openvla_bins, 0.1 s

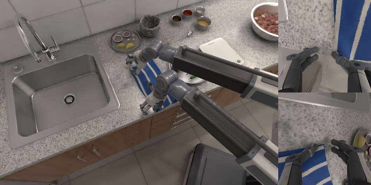R -46 -143 1016, -46 19 86, -28 -96 6, 33, tips 0 -26 145, 12 24 146, -12 25 146. L 53 85 897, -22 54 81, 89 -22 39, 34, tips 0 27 145, 12 -24 146, -12 -24 146. Camera 858, -1 -47 -88

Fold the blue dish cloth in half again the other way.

128 126 123 126 129 127 68 128 128 128 128 128 128 128 128 128 128 127 122 128 128 128 77 128 128 128 128 128 128 128 128 128
